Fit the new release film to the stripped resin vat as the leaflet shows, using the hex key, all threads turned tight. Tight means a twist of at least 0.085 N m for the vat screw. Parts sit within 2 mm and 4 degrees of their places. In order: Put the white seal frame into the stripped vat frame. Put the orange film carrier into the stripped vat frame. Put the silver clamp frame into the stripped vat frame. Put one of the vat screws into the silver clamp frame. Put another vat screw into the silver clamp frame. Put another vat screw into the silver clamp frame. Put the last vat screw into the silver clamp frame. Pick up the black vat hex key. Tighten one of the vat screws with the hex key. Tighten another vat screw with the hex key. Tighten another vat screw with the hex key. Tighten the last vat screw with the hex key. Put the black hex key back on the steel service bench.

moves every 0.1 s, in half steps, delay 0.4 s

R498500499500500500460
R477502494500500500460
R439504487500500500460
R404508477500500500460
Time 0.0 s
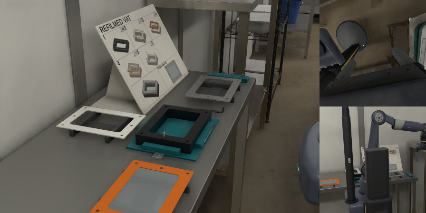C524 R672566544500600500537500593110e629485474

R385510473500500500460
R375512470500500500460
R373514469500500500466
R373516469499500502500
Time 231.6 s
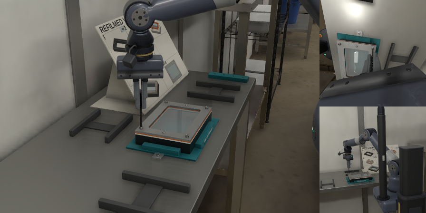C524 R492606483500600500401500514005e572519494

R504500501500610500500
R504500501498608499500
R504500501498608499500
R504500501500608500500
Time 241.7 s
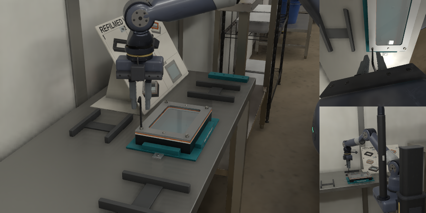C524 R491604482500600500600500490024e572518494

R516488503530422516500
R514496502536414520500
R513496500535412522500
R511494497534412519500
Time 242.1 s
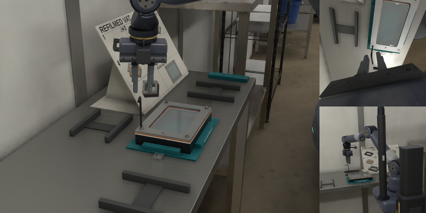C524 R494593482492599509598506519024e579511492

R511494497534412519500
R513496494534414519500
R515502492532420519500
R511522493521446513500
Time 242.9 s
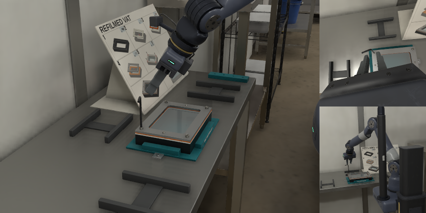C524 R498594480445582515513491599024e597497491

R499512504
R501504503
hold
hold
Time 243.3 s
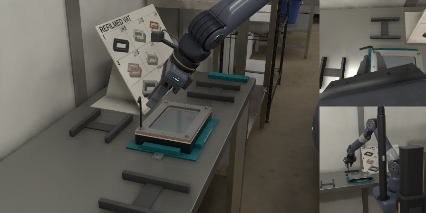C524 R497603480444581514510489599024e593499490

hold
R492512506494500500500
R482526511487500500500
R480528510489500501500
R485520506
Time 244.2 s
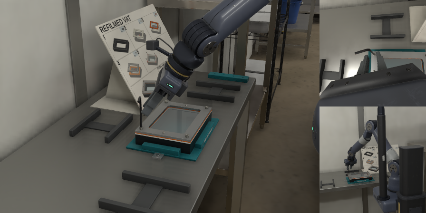C524 R493609482444582509510496599024e588503491

R502498501500498500477
hold
hold
hold
hold
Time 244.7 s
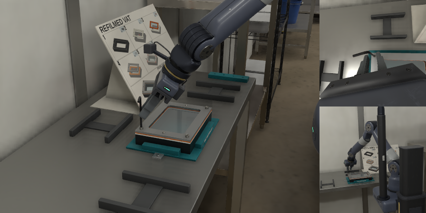C524 R493610482444582509510496599023e587503491

hold
R504484501
R504462501
R520446515488512498500
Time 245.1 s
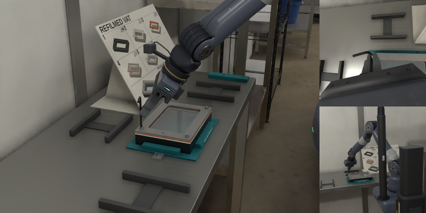C524 R493610482444582509509496599005e587503491

R545444542465534491500
R563458558446550485500
R569478560435560481500
R564496555431562480500
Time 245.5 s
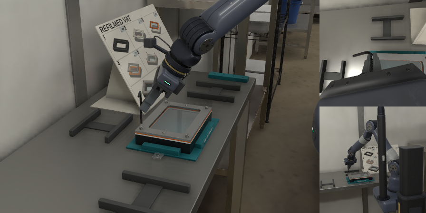C524 R494603483444583508513499599005e592500493

R557506550428562481500
R550510546428564483500
R547510543427564485500
R543510541426566488500
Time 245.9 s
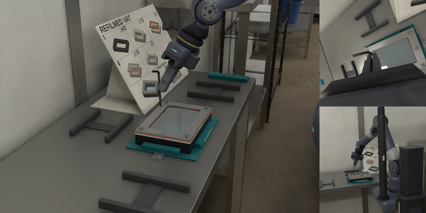C524 R508598495455589490554536576005e602493503

R539510540427568491500
R536512543429570492500
R534514545433572493500
R534520549436576496500
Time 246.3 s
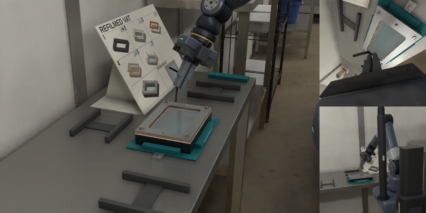C524 R518600505453581464583554514005e605492513

R537524554440580497500
R538530559446582497500
R541540562453582495500
R544556565462580494500
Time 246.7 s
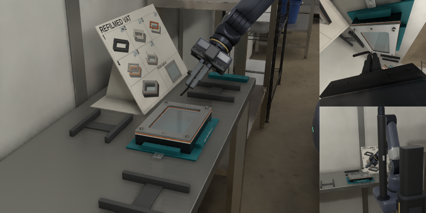C524 R527604516431560460568535436005e605493522

R544572565472574489500
R536576552480556489500
R522570530491528495500
R508554513
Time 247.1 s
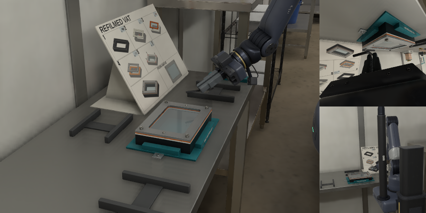C524 R536613528417554484524509403005e599498529

R503532503
R500516500
R501510498
hold
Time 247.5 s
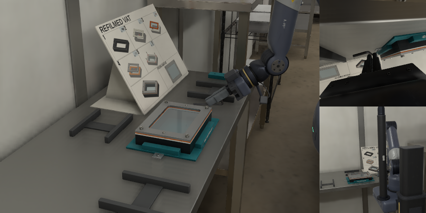C524 R541628535418557500499500400005e588509536

hold
hold
hold
R501500498
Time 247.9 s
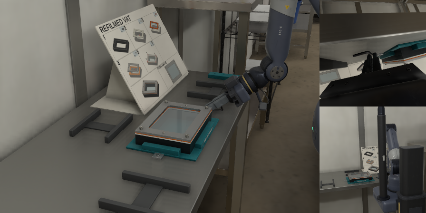C524 R541630535418557500500500400005e585512537

R499502497
hold
hold
R500502500501500498530
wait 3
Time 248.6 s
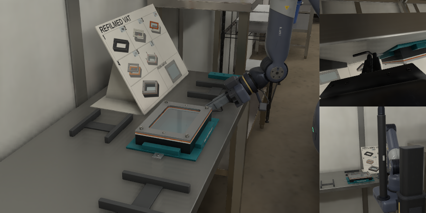C524 R541630535418557500500500400005e585512537

hold
hold
R501498496
R505478497
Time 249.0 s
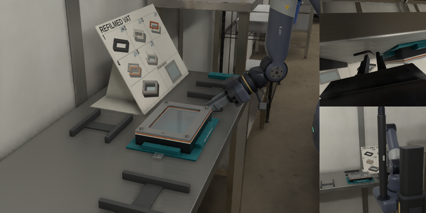C524 R541630535418557501499500400031e585512537

R509452499
R516430501
R519418500
R519418500
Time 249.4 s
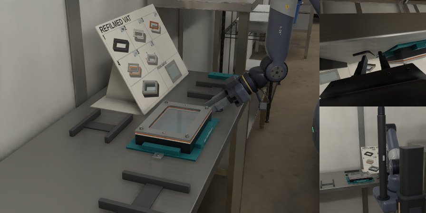C524 R541629534418558500500500400035e587510535

R519420500
R516432501
R513452500
R506474500
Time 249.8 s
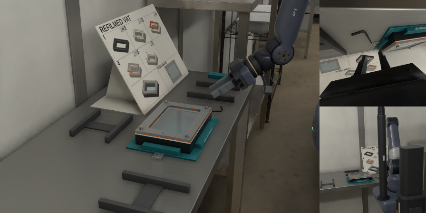C524 R545610534418558501499500400035e605495527

hold
hold
hold
hold
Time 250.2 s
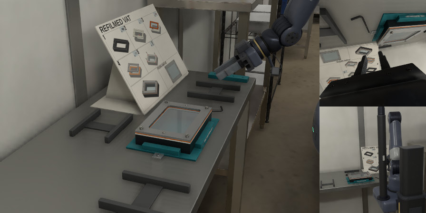C524 R547601534418558501499500400035e619487519

hold
hold
hold
hold
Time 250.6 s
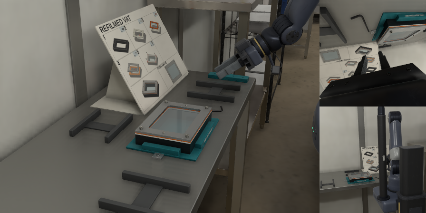C524 R547601535418558501499500400035e619487519

hold
hold
hold
hold
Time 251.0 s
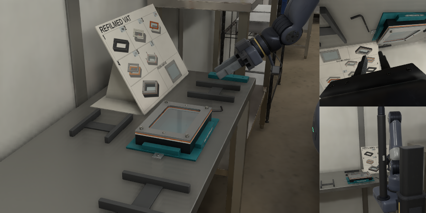C524 R547601535418558501499500400035e619487519

hold
hold
hold
hold
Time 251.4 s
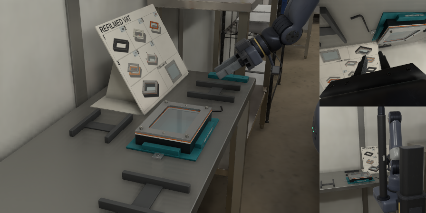C524 R547601535418558501499500400035e619487519

done
